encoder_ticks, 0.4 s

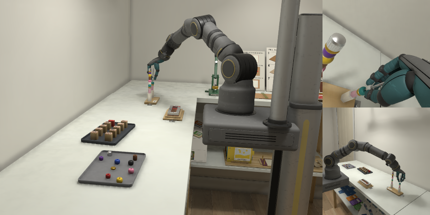R joints 49 50 -16 61 45 45 -58, 442 -474 919, 0 0 -100, 91 -41 0, 6, tips 12 30 104, 20 48 106, 6 48 105. Torso joints 516. Base. Camera 182 1262 1174, 12 -97 -23, -99 -13 3
2606,2621,1871,2739,2563,2560,1392,6,12,30,104,20,48,106,6,48,105,516,0,0,2048

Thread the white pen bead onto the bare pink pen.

2609,2626,1878,2749,2569,2545,1380,0,13,33,104,19,45,105,6,47,105,516,0,0,2048
